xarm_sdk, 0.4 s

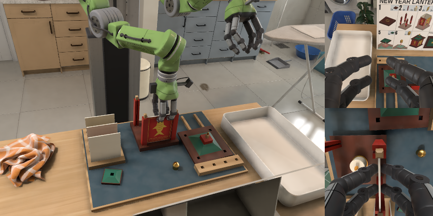R 565 38 146, 0 0 -100, 100 1 0, 0, tips 18 -7 146, 18 9 146, -18 9 146, -18 -7 146. L 591 281 391, 65 0 -76, -1 -100 0, 22, tips 18 18 146, 18 -19 146, -18 -19 146, -18 19 146. Base. Camera 1200 -234 679, -75 31 -59, 33 94 8
right.set_servo_cartesian([565.0, 38.3, 146.0, 179.9, -0.1, 90.5])
right.set_gripper_position(0)
right.move_thumb(18.4, -6.8, 146.4)
right.move_index(18.4, 9.2, 146.3)
right.move_middle(-18.4, 8.9, 146.1)
right.move_ring(-18.4, -7.2, 146.3)
left.set_servo_cartesian([590.7, 280.6, 390.6, 180.0, -40.5, -0.3])
left.set_gripper_position(146)
left.move_thumb(17.9, 18.5, 146.2)
left.move_index(18.4, -19.1, 146.3)
left.move_middle(-18.4, -18.6, 146.5)
left.move_ring(-18.4, 18.6, 146.5)
base.move(0.0, 0.0, 0.0)

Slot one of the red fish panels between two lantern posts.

right.set_servo_cartesian([565.2, 38.4, 144.3, 179.9, -0.1, 90.5])
right.set_gripper_position(87)
right.move_thumb(18.4, -14.7, 146.5)
right.move_index(18.4, 16.1, 146.3)
right.move_middle(-18.4, 15.8, 146.2)
right.move_ring(-18.4, -14.5, 146.3)
left.set_servo_cartesian([590.7, 280.7, 390.6, 180.1, -40.5, -0.3])
left.move_thumb(17.9, 18.4, 146.2)
left.move_index(18.4, -18.7, 146.2)
left.move_middle(-18.4, -18.7, 146.4)
left.move_ring(-18.4, 18.7, 146.4)
